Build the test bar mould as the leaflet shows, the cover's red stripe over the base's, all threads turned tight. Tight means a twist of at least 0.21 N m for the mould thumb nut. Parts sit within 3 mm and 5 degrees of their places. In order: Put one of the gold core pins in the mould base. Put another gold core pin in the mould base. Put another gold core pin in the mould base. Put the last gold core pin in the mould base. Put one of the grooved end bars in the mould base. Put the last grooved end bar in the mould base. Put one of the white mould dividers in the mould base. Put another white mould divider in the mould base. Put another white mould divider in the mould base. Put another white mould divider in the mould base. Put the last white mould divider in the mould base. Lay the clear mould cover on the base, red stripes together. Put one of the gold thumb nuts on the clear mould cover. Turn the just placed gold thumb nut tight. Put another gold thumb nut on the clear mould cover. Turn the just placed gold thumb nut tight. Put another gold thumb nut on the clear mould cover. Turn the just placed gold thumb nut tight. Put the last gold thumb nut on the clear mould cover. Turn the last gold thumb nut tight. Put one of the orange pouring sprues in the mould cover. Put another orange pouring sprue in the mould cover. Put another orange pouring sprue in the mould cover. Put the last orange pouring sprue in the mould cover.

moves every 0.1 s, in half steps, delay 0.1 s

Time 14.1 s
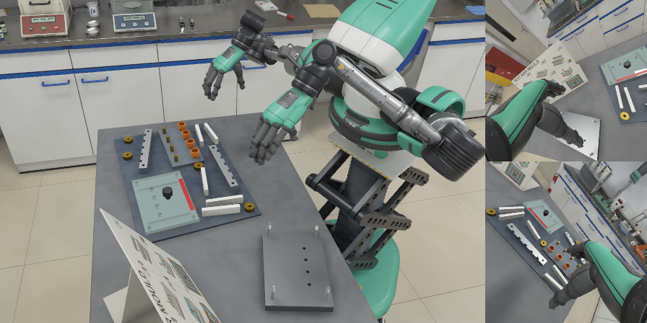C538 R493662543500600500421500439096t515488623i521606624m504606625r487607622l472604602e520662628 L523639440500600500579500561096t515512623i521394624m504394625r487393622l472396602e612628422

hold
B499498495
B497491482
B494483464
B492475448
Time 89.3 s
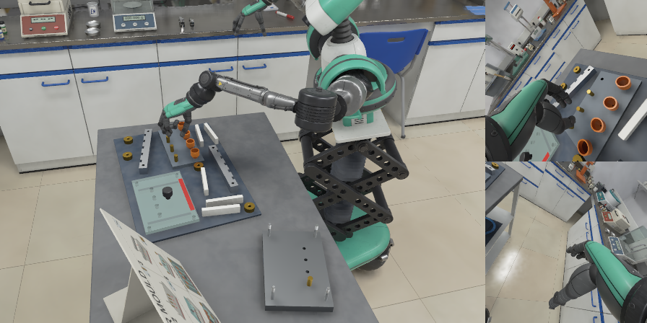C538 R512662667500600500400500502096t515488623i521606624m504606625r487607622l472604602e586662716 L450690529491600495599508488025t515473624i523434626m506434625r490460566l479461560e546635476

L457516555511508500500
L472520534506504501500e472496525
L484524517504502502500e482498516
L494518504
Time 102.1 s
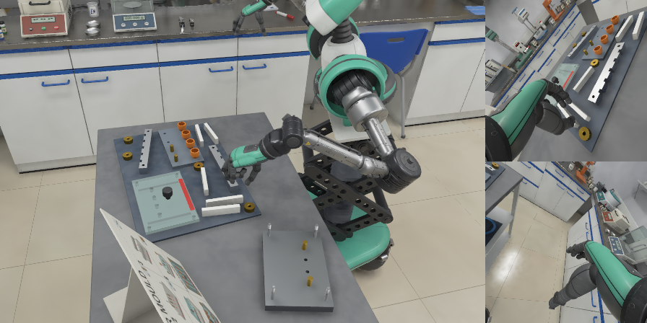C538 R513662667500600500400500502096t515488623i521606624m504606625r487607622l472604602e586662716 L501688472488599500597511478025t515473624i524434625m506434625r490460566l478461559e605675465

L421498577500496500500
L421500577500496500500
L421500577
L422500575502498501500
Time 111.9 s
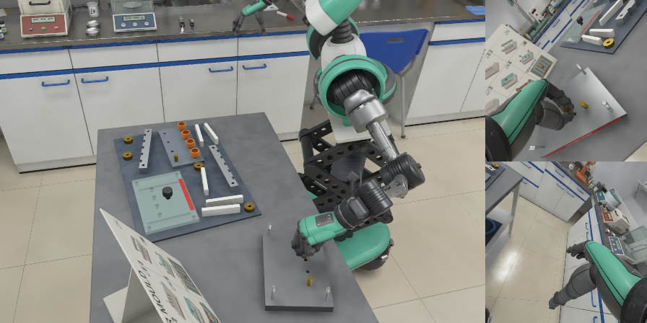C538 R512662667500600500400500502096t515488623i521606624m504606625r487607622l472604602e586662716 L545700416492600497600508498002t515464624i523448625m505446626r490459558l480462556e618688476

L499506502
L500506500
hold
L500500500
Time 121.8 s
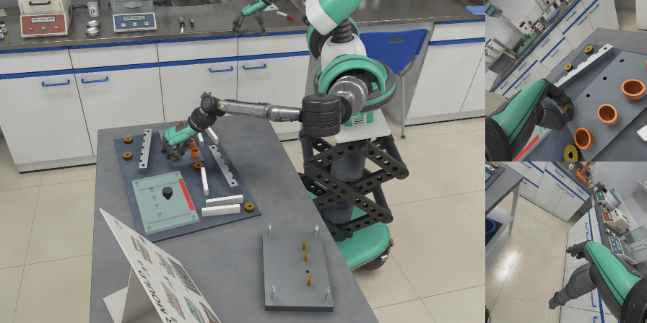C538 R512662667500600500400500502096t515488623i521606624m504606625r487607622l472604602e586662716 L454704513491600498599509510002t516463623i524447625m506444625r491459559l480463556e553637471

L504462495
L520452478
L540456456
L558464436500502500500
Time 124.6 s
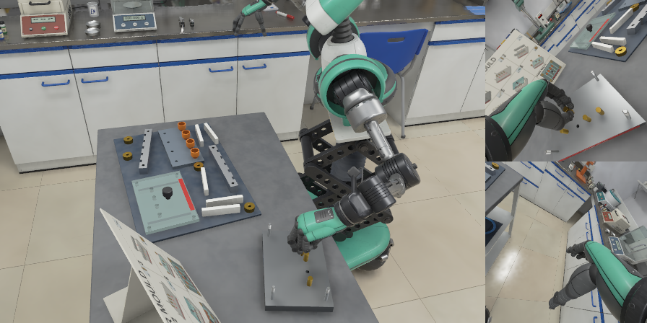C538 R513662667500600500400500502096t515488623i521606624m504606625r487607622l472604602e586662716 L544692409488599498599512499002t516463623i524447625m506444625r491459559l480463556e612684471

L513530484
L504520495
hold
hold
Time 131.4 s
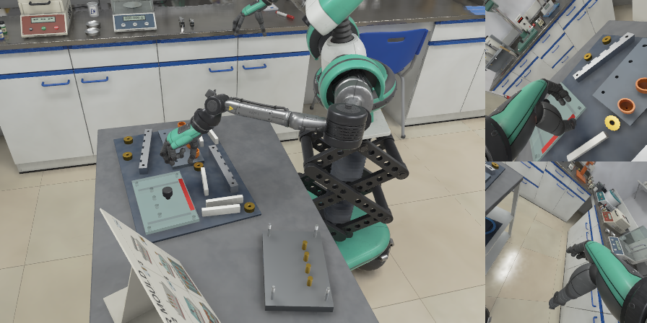C538 R512662667500600500400500502096t515488623i521606624m504606625r487607622l472604602e586662716 L457691496499600499600501506036t515478625i524428625m506427625r490460566l479461559e559637468

L418504580502498501500
L419506578502498501500
L419510576502498501500
L422512575500498500500
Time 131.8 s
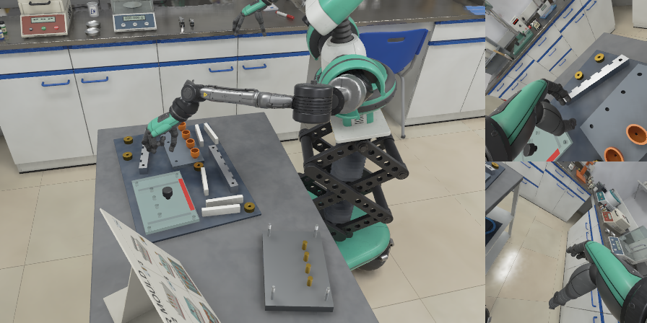C538 R512662667500600500400500502096t515488623i521606624m504606625r487607622l472604602e586662716 L441693512500600499600500507036t515478625i524428625m506427625r490460566l479461559e541631481

L433514565500498500500
L446516551
L465522531
L483524514
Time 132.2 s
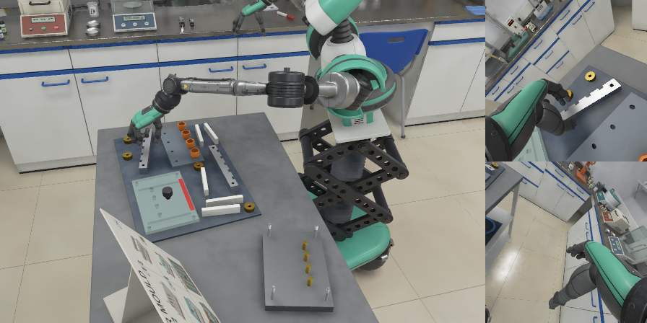C538 R512662667500600500400500502096t515488623i521606624m504606625r487607622l472604602e586662716 L429697525501600499600499508036t515478625i524428625m506427625r490460566l479461559e530632494

L494516504
hold
L500500500500498500500
hold
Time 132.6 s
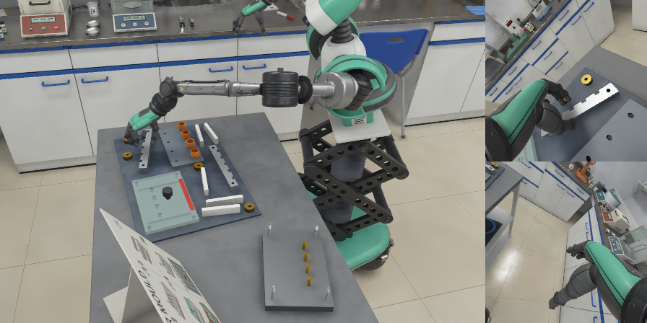C538 R512662667500600500400500502096t515488623i521606624m504606625r487607622l472604602e586662716 L428700526500600500600500508036t515478625i524428625m506427625r490460566l479461559e529633495

hold
L501510498
L501522498
L500526500
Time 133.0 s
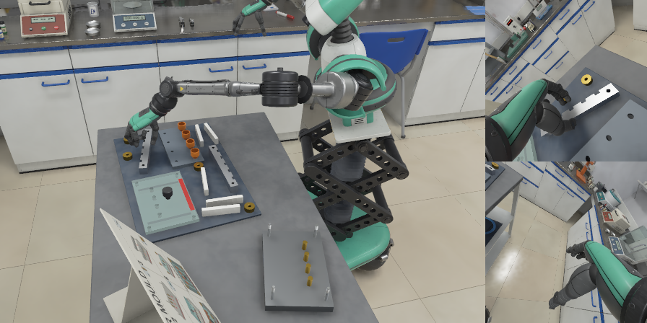C538 R512662667500600500400500502096t515488623i521606624m504606625r487607622l472604602e586662716 L428701526500600500600500509036t515478625i524428625m506427625r490460566l479461559e529634495

L500522500
L500514500
L502510501
L500504500
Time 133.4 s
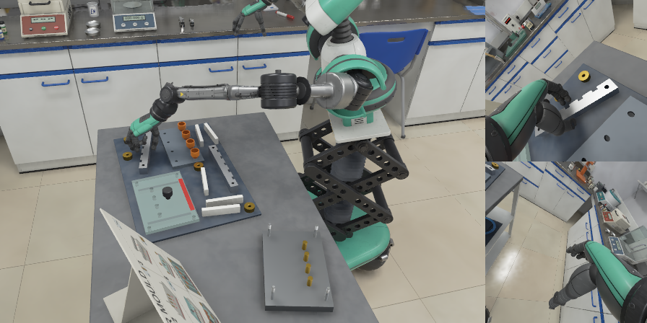C538 R512662667500600500400500502096t515488623i521606624m504606625r487607622l472604602e586662716 L428705526500600500600500509036t515478625i524428625m506427625r490460566l479461559e528635495

hold
hold
hold
Lt500494500i500504500m500505500
hold
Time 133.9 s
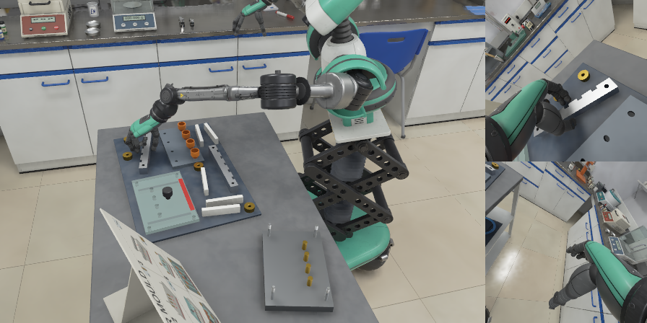C538 R512662667500600500400500502096t515488623i521606624m504606625r487607622l472604602e586662716 L428705526500600500600500509033t515477625i524429625m506429625r490460566l479461559e528635495

Lt500494500i500504500m500505500
Lt500495500i500504500m500505500
Lt500499499i500504500m500505500
Lt500500499i500504500m500505500
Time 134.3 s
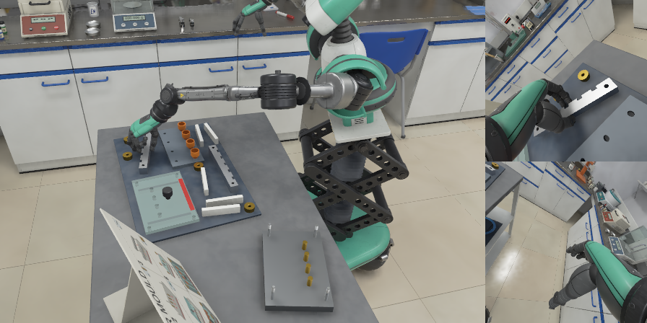C538 R512662667500600500400500502096t515488623i521606624m504606625r487607622l472604602e586662716 L428705526500600500600500509022t515472625i524434625m506435626r490460566l479461559e528635495

Li500504500m500500499
Li499505500m500499499
Lt501494499i499502499m500504499
Lt502480495i498508497m500511497r500500498l500499498
L502500501t504469489i498514495m499516494r500500497l501500497
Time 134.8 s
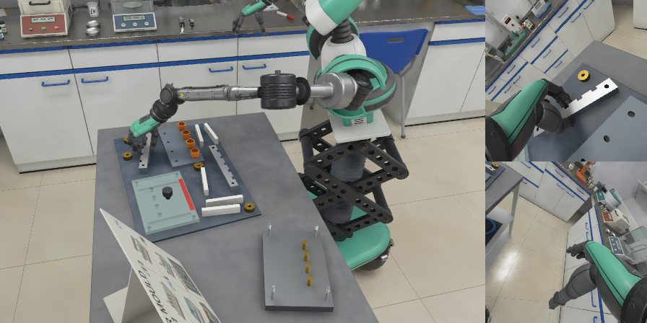C538 R512662667500600500400500502096t515488623i521606624m504606625r487607622l472604602e586662716 L428705526500600500600500509020t515472624i524437625m507437625r490460565l478461559e528635495

Lt504466486i498516494m499517492r500500497l501499497
Li498517494m499518492r500500497l501499498
Li497517494r500500497l501500498
Lr500500497l500500498
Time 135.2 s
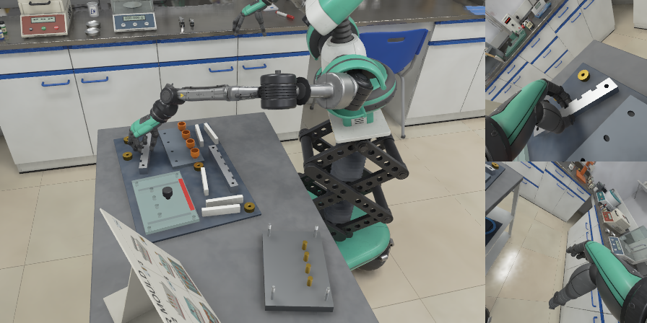C538 R512662667500600500400500502096t515488623i521606624m504606625r487607622l472604602e586662716 L428705526500600500600500509018t515470624i524438625m507438625r490460561l479460555e528635495

Lr500500497l500500498
hold
Lr500499497l500499498
hold
hold
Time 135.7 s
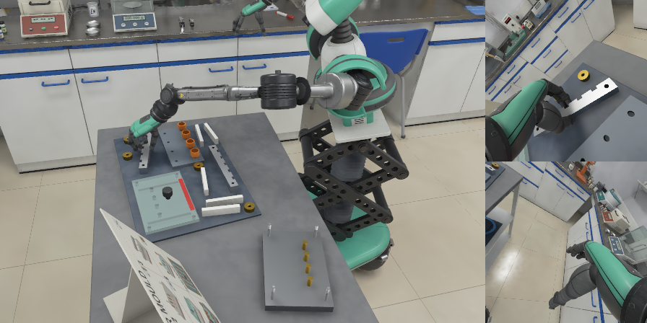C538 R512662667500600500400500502096t515488623i521606624m504606625r487607622l472604602e586662716 L428705526500600500600500509018t515470624i523438625m507438625r490459558l479459552e528635495

L501500503r499499499l500499499
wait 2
Lr500498499
hold
Ll501502503
hold
Ll501502503
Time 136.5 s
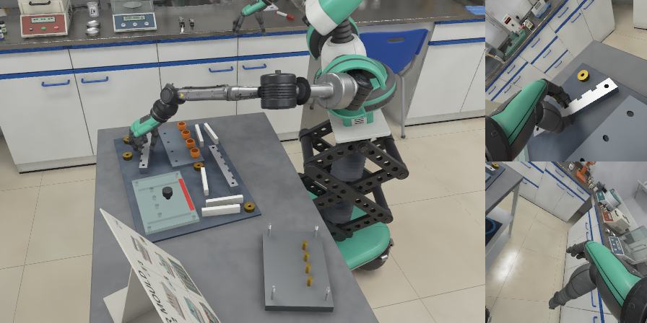C538 R512662667500600500400500502096t515488623i521606624m504606625r487607622l472604602e586662716 L428705526500600500600500509018t515470624i523438625m507438625r490457556l479460553e528635495

Ll502502503
hold
Ll502502502
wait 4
L503488499
L503474497
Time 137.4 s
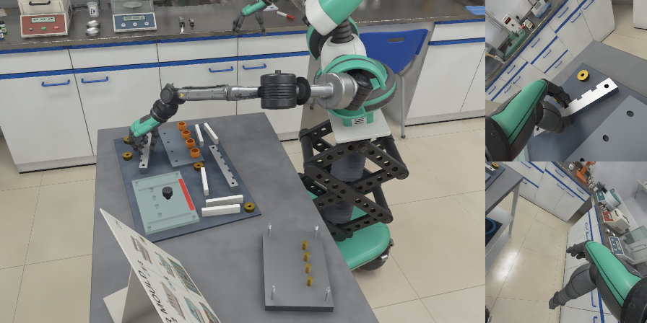C538 R512662667500600500400500502096t515488623i521606624m504606625r487607622l472604602e586662716 L428705526500600500600500509018t515470624i523438625m507438625r490457556l480463557e528635495

L514460488
L528456475
L549456456500502500500
L564458442
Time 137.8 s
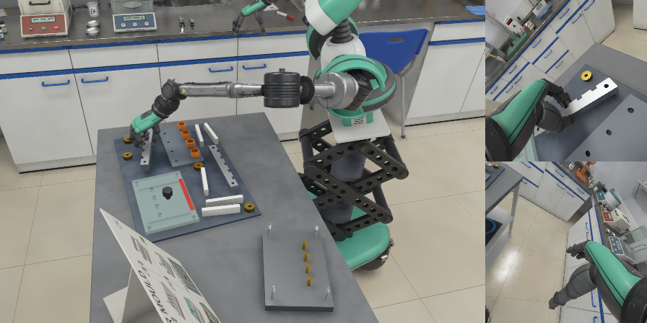C538 R512662667500600500400500502096t515488623i521606624m504606625r487607622l472604602e586662716 L431699523500600499600500509018t515471624i523438625m507438625r490457556l480463557e534631489

L577464433
L583470429501502498500
L584474427e592520428
L584476425501502498500e594534434
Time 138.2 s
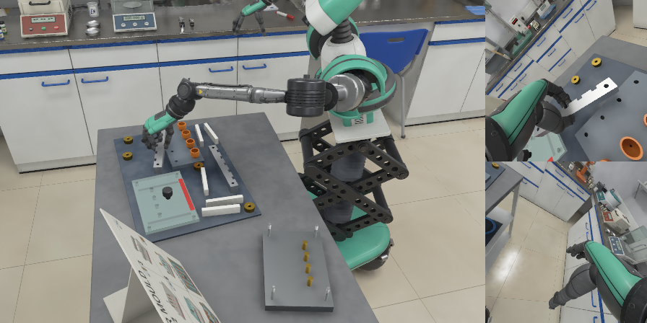C538 R512662667500600500400500502096t515488623i521606624m504606625r487607622l472604602e586662716 L446692509500600500600500508018t515471624i523438625m507438625r490457556l480463556e550632474

L584480425e595546441
L586482426499502497500
L586482426
L586484426501502498500
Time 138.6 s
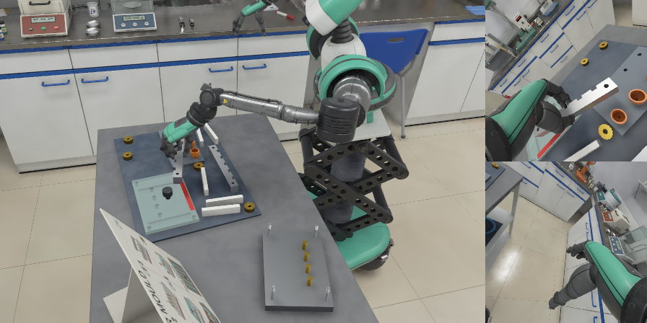C538 R512662667500600500400500502096t515488623i521606624m504606625r487607622l472604602e586662716 L463689494500600499600500507018t515471624i523438625m507438625r490457556l480463557e569643463

L586486426501502498500
L585486423
L585486423499502497500
L587490424499504497500
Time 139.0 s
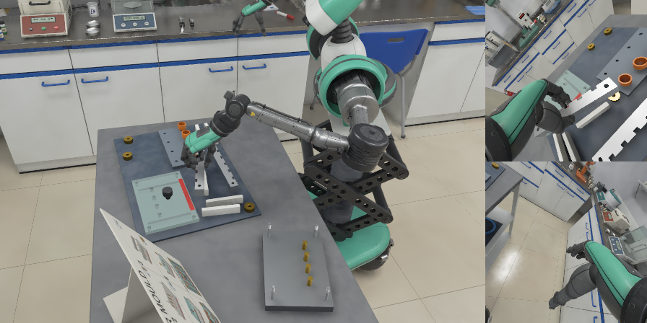C538 R512662667500600500400500502096t515488623i521606624m504606625r487607622l472604602e586662716 L480686478500600500600500506018t515471624i523438625m507438625r490457556l480463557e586661460

L586490426e559572514
L587490424e551560518
L587490424499502497500e550552519
L587492424
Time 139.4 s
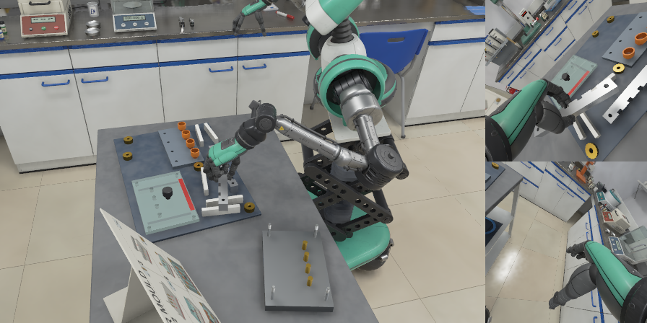C538 R512662667500600500400500502096t515488623i521606624m504606625r487607622l472604602e586662716 L497684463500600500600500504018t515471624i523438625m507438625r490457556l480463557e597675464

L585492423
L585492423501502498500
L587494424
L587494424499504497500
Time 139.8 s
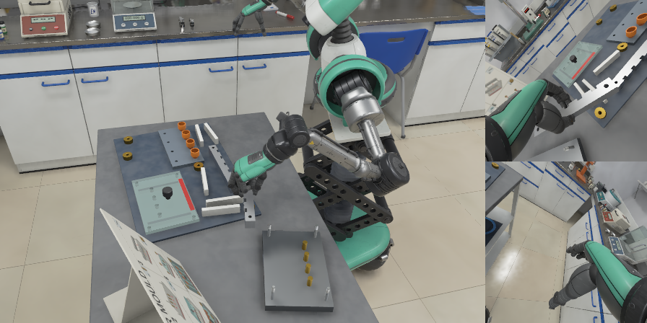C538 R512662667500600500400500502096t515488623i521606624m504606625r487607622l472604602e586662716 L511683450500600500600500503018t515471624i523438625m507438625r490457556l480463557e602681467

L587496424
L587496424e520504509
L587498424e519500506
L587498424501502498500e516494503
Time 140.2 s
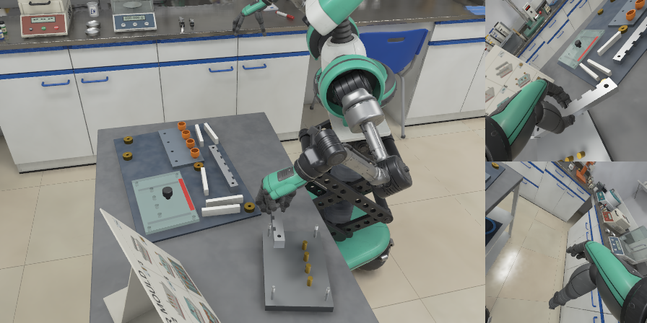C538 R512662667500600500400500502096t515488623i521606624m504606625r487607622l472604602e586662716 L528683434501600500600499501018t515471624i523438625m507438625r490457556l480463557e607685469

L584502425
L580502430498504499500
L570506439
L558510451
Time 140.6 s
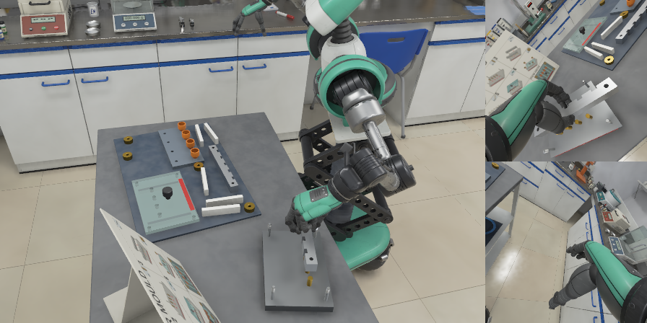C538 R512662667500600500400500502096t515488623i521606624m504606625r487607622l472604602e586662716 L546684417501600500600499499018t515471624i523438625m507438625r490457556l480463557e609683469

L538518468
L520522485
L507516494
L501504498
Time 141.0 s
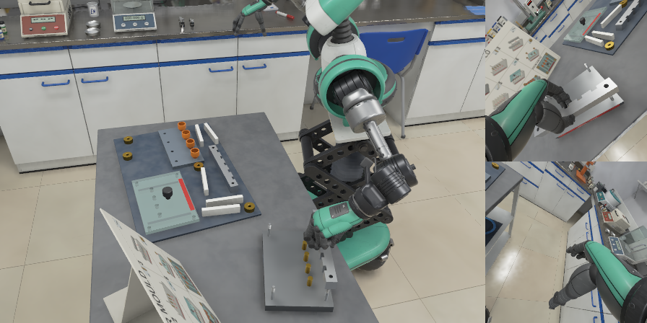C538 R512662667500600500400500502096t515488623i521606624m504606625r487607622l472604602e586662716 L553688412501600500600499499018t515471624i523438625m507438625r490457556l480463557e610683470

hold
hold
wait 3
L500494500
hold
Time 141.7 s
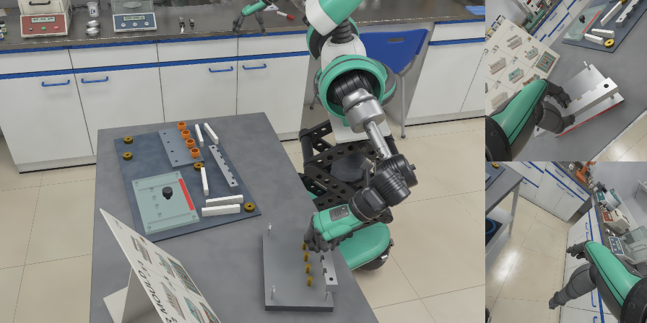C538 R512662667500600500400500502096t515488623i521606624m504606625r487607622l472604602e586662716 L553689411501600499600499499018t515471624i523438625m507438625r490457556l480463557e610683470

L499496502
hold
hold
L500500500
L500504500499502502500
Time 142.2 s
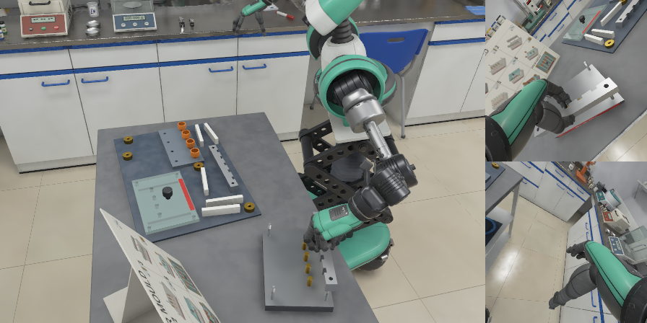C538 R512662667500600500400500502096t515488623i521606624m504606625r487607622l472604602e586662716 L553689411501600499600499499018t515471624i523438625m507438625r490457556l480463557e610683470

L500506500
L502506501
L502508501
L502510501
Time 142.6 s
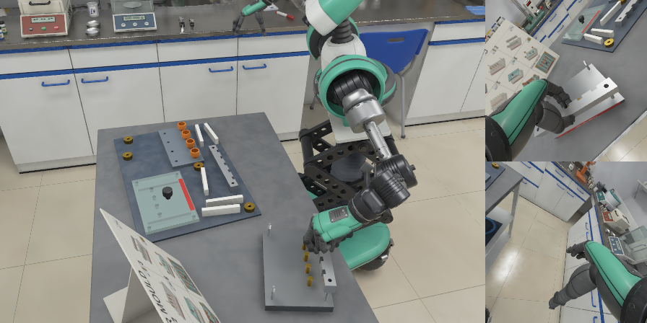C538 R512662667500600500400500502096t515488623i521606624m504606625r487607622l472604602e586662716 L553690411501600499600499498018t515471624i523438625m507438625r490457556l480463557e610685471

L499506502
hold
hold
hold
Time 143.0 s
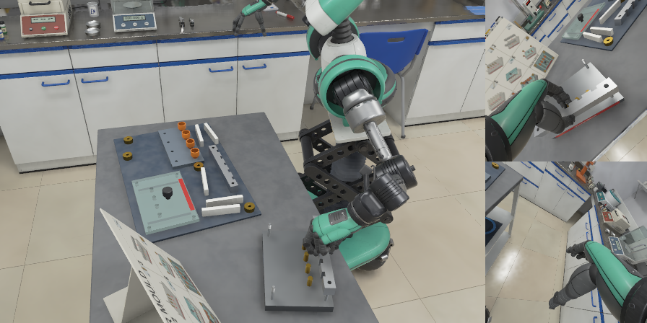C538 R512662667500600500400500502096t515488623i521606624m504606625r487607622l472604602e586662716 L553692411501600499600499498018t515471624i523438625m507438625r490457556l480463557e611685471

L502506501
L502518501
L502526501499498502500
L500528500
L500526500500500500500
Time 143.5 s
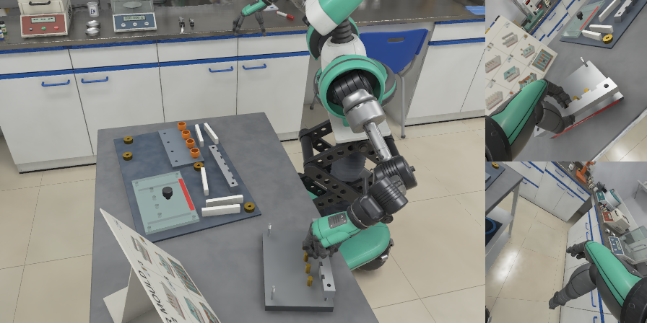C538 R512662667500600500400500502096t515488623i521606624m504606625r487607622l472604602e586662716 L553696411500600499600500499018t515471624i523438625m507438625r490457556l480463557e612688473

L500522500
L502516501
L502510501
L500504500
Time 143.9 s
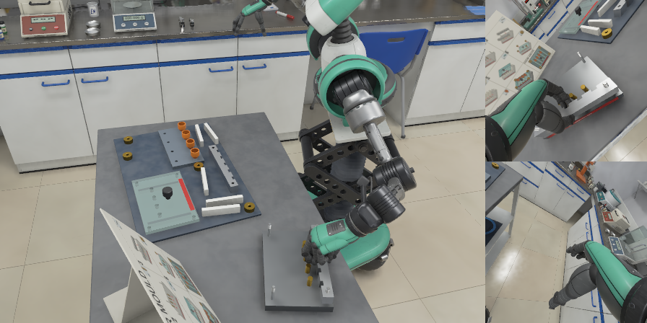C538 R512662667500600500400500502096t515488623i521606624m504606625r487607622l472604602e586662716 L553700411500600499600500499018t515471624i523438625m507438625r490457556l480463557e612689473

hold
hold
hold
Lt502483494i499509497m499509496l500501501
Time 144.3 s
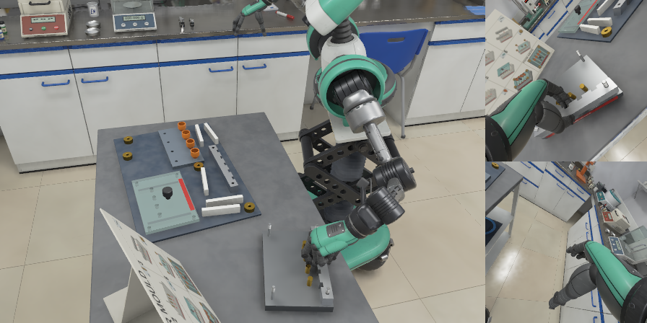C538 R512662667500600500400500502096t515488623i521606624m504606625r487607622l472604602e586662716 L553701411500600499600500499018t515471624i523438625m507438625r490457556l480463557e612689474

Lt500501500i500501500m500501500l500500501
Li500499500m500499500l500499500
Lt500501500i500498500m500498500l500499499
L502500501i500498500m500498500
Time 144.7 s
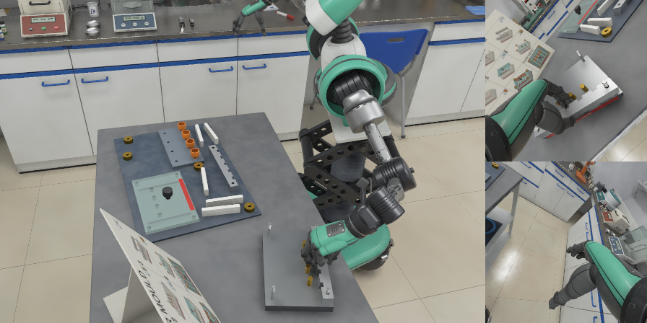C538 R512662667500600500400500502096t515488623i521606624m504606625r487607622l472604602e586662716 L553701411500600499600500499022t515474625i524436625m507436626r490457556l480463557e612689474

Lt500501500i500497500m500497500l501500500
Lt500503500i500497500m500497500
hold
hold
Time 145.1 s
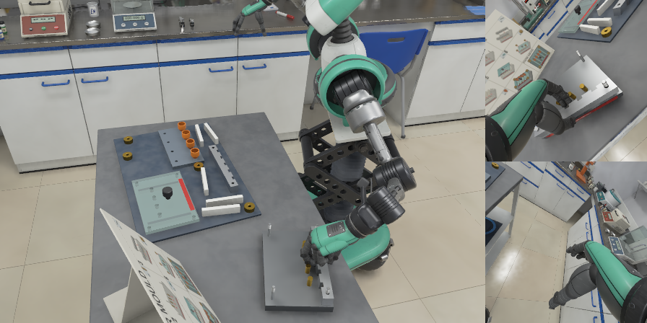C538 R512662667500600500400500502096t515488623i521606624m504606625r487607622l472604602e586662716 L553701411500600499600500499028t515476624i524433625m507433626r490457556l480463557e612689474

hold
hold
hold
L500486500t500503500i500495500m500495500r500502504l500499501
L499472502m499495500r500501503l499499502
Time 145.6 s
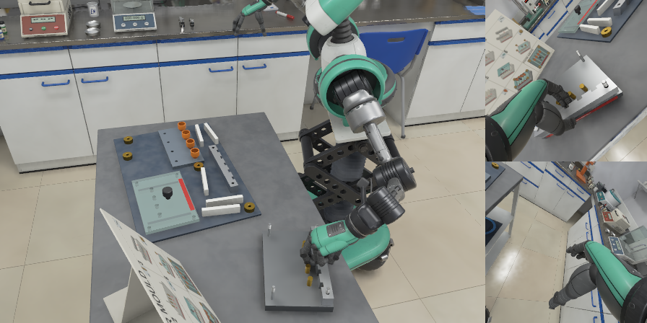C538 R512662667500600500400500502096t515488623i521606624m504606625r487607622l472604602e586662716 L553701411500600499600500499031t515477624i524431625m507431626r490457557l480463557e612689474

L492462509t500502500r500502507
L482460523500498500500r500501504l500499501
L462466547500494500500r500500504e505504504
L447474569500492500500r500500502l500499501e509512510
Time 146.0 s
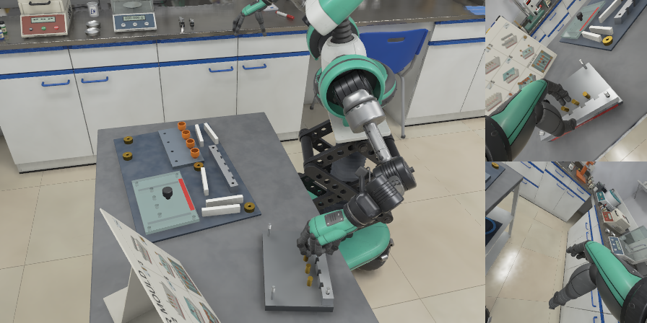C538 R512662667500600500400500502096t515488623i521606624m504606625r487607622l472604602e586662716 L549693416500600498600500501036t515479624i524428625m506428626r490459563l479462559e612688473

L436484584500490500500r500500502
L432486588502490501500r500500502
L431490590502488501500r500500502
L431492590502488501500r500501501
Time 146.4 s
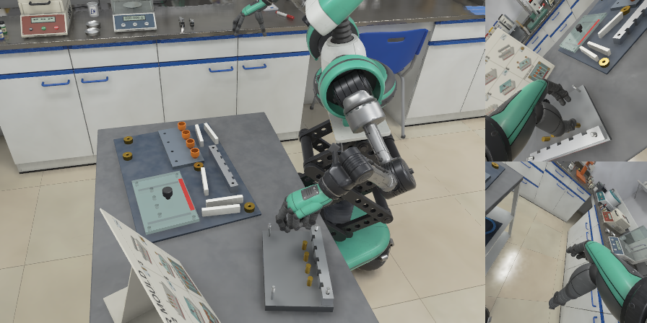C538 R512662667500600500400500502096t515488623i521606624m504606625r487607622l472604602e586662716 L536690433501600498600500508036t515479624i524428625m506428626r490459565l478461560e612692475

L433496591502490501500
L433498591502490501500
L433498591502490501500
L434498593502490501500
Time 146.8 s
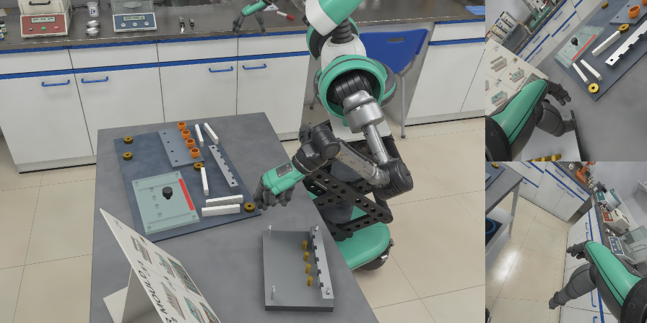C538 R512662667500600500400500502096t515488623i521606624m504606625r487607622l472604602e586662716 L523690452501600499599499516036t515479624i524428625m506428626r490460566l478461560e610692475

L436500594502490501500e484480482
L438502595500488500500
L438504595499488502500
L439506596501490503500
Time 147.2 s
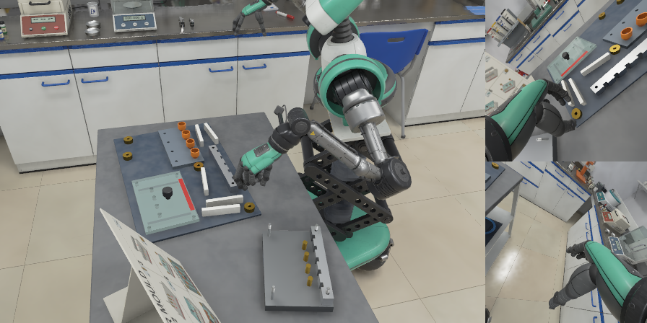C538 R513662667500600500400500502096t515488623i521606624m504606625r487607622l472604602e586662716 L512690469501600499597499523036t515479624i524428625m506428626r490460566l478461560e607688472

L439506596502490501500
L442508595502490501500
L442510595502490501500
L443512593501490503500
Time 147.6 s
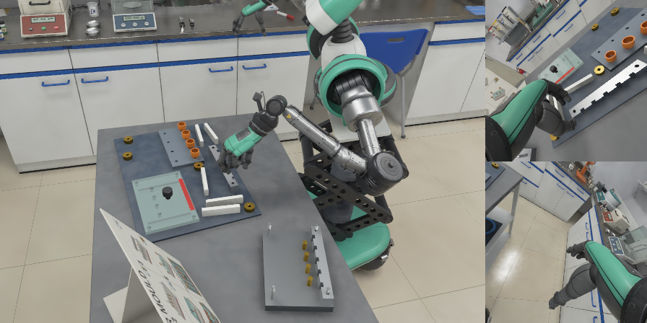C538 R512662667500600500400500502096t515488623i521606624m504606625r487607622l472604602e586662716 L499692491501600499595500530036t515479624i524428625m506428626r490460566l478461560e593675463

L453516580501490503500
L462522562502492501500
L477526538
L488528519502498501500
